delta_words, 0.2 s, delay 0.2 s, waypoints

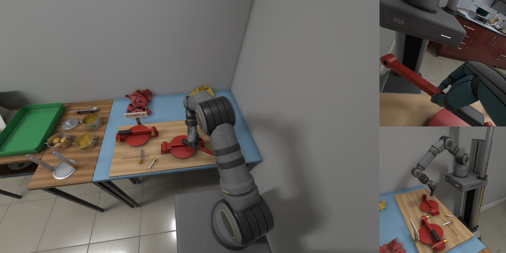R 38 652 385, 32 94 -14, -41 1 -91, 0, tips 14 29 104, 13 49 105, 5 34 54. Base. Camera 776, 0 79 62, 100 0 0

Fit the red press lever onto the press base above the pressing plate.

R left 70 down 10 away 30 ccw 20t502525488i505476488m500501500
